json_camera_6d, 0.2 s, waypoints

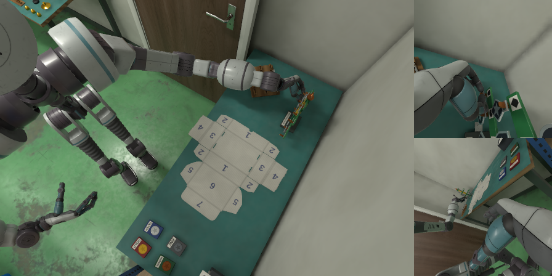R -589 241 1084, 25 -90 35, 93 32 16, 119, tips 21 -14 152, 30 130 154, 6 130 155. L 509 -226 1261, 68 61 40, -39 77 -51, 0, tips 24 -43 133, 27 -73 135, 9 -55 79. Base. Camera 1183, 0 -34 -94
{"right": {"position": [-0.589, 0.241, 1.084], "rotation": [0.254, -0.292, -0.922, 0.934, 0.321, 0.156], "gripper": 0.119, "thumb": [0.021, -0.014, 0.152], "index": [0.030, 0.130, 0.154], "middle": [0.006, 0.130, 0.155]}, "left": {"position": [0.509, -0.226, 1.261], "rotation": [0.621, -0.188, -0.761, -0.389, 0.769, -0.507], "gripper": 0.000, "thumb": [0.024, -0.043, 0.133], "index": [0.027, -0.073, 0.135], "middle": [0.009, -0.055, 0.079]}, "base": [0.000, 0.000, 0.000]}

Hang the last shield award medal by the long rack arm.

{"right": {"position": [-0.590, 0.241, 1.084], "rotation": [0.254, -0.292, -0.922, 0.934, 0.321, 0.156], "gripper": 0.119, "thumb": [0.021, -0.014, 0.152], "index": [0.030, 0.130, 0.154], "middle": [0.006, 0.130, 0.155]}, "left": {"position": [0.510, -0.225, 1.260], "rotation": [0.621, -0.187, -0.761, -0.389, 0.770, -0.506], "gripper": 0.000, "thumb": [0.024, -0.042, 0.133], "index": [0.027, -0.074, 0.135], "middle": [0.009, -0.055, 0.079]}, "base": [0.000, 0.000, 0.000]}
